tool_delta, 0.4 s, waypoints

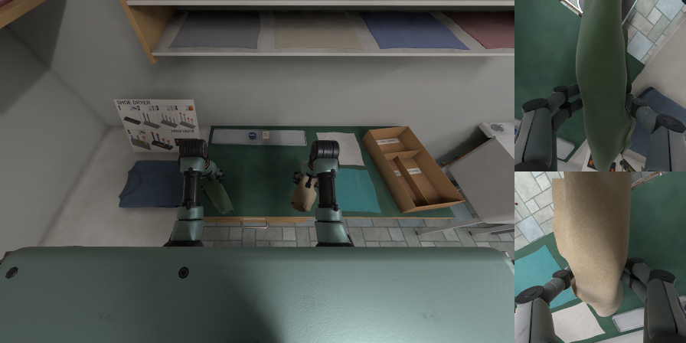R 211 676 326, 0 100 0, -93 0 37, 56, tips 0 -43 145, 12 30 147, -12 32 147. L -200 676 329, 0 100 0, -87 0 -49, 59, tips 0 43 145, 12 -35 147, -12 -31 147. Base. Head 0 60. Camera 860, 0 87 49, 100 0 0

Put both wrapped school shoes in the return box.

R515489495500500474485t500522496i500482496m500483496 L515514495500500521485t500477496i500520496m500515496 B500500500 E499500
